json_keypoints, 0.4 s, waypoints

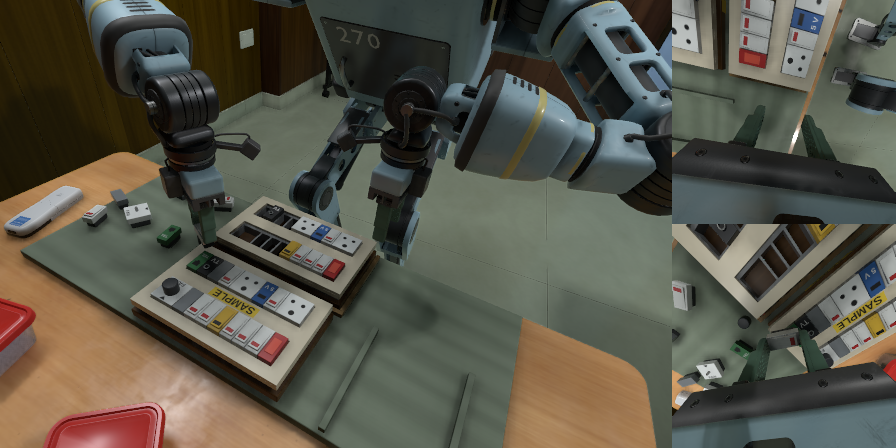R 534 -110 115, 1 0 -100, 46 89 1, 42. L 389 153 144, 0 0 -100, -100 0 0, 52. Base. Camera 869 272 519, -72 -31 -62, -47 88 9
{"right": {"points": [532.8, -110.3, 235.1, 519.2, -137.2, 114.9, 547.8, -82.5, 115.2]}, "left": {"points": [388.8, 152.8, 264.2, 352.7, 152.7, 144.2, 424.5, 152.5, 144.1]}, "base": [0.0, 0.0, 0.000]}

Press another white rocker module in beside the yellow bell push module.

{"right": {"points": [472.2, -36.8, 232.3, 448.3, -46.3, 112.4, 495.2, -26.8, 112.3]}, "left": {"points": [388.8, 153.2, 264.2, 352.5, 153.3, 144.4, 424.2, 153.1, 144.1]}}
